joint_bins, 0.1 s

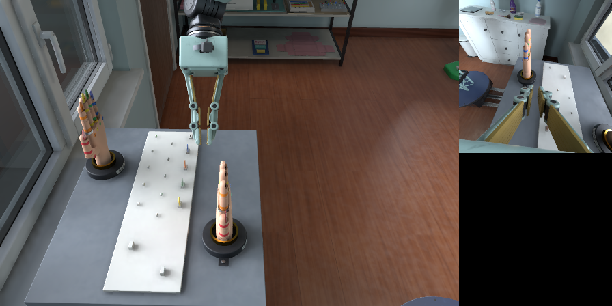R joints 34 70 71 37 73 -147, 816 -300 959, -2 70 -71, 100 2 0, 14. Torso joints 329. Base. Camera 741 404 1544, 1 -74 -67, -100 -2 1

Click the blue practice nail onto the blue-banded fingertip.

125 128 126 115 113 138 21 128 128 128 128
